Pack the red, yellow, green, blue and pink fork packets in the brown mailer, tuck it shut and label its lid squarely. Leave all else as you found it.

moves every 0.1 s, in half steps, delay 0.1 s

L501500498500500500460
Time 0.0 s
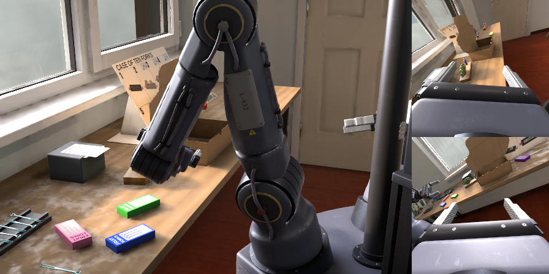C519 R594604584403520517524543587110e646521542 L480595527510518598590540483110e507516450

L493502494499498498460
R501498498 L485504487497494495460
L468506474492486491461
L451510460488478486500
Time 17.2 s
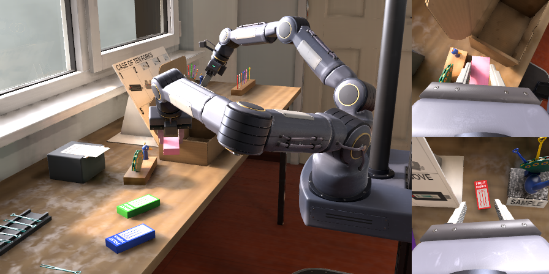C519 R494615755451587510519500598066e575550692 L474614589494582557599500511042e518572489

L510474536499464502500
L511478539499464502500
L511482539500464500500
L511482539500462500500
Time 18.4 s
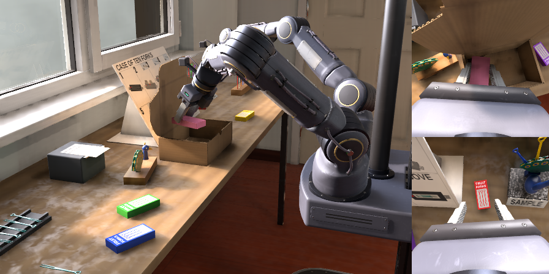C519 R494615756451587510519500598066e575550692 L481606615454582534560500580042e521540519

L513514533500466500500
L512514524501474502500
L507510512502482501500
L505506504500490500500
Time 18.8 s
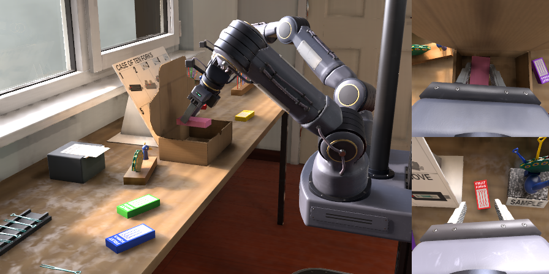C519 R494615756451587510519500598066e575550692 L483609622447582522538500592042e518540533

hold
hold
hold
L496510501
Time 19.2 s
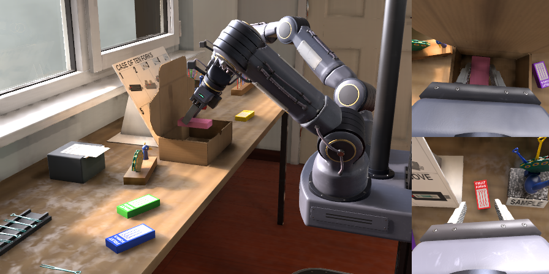C519 R494615756451587510519500598066e575550692 L484610622446582519534500594042e518540536

L491526502
L486548504
L482564505
L481568507
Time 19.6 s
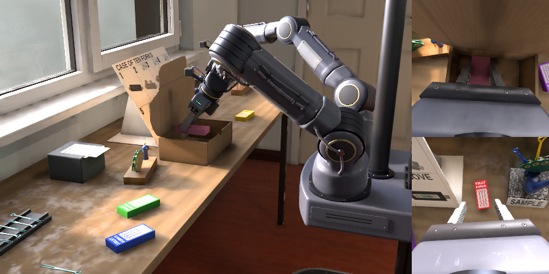C519 R494615756451587510519500598066e575550692 L482617623446582519534500594042e515543537

L484560504e471538514
L491550502
L494540500500502500514
L498528499
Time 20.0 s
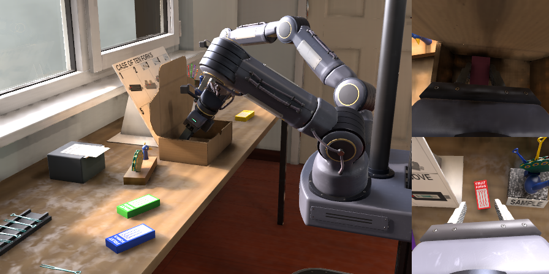C519 R494615756451587510519500598066e575550692 L478630625446582520535500594042e510550541

L499518498
L501508498
hold
hold
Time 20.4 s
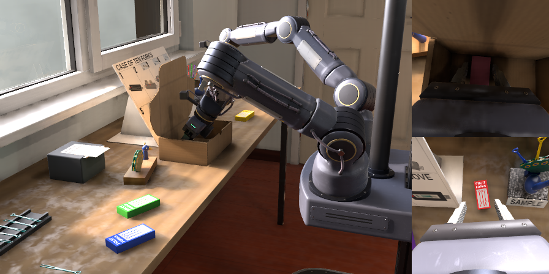C519 R494615756451587510519500598066e575550692 L478634625446582520535501594056e508552542

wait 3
R496510501500498500500
R486526504500494500500
R474550509500492500500
R467564511499490502500
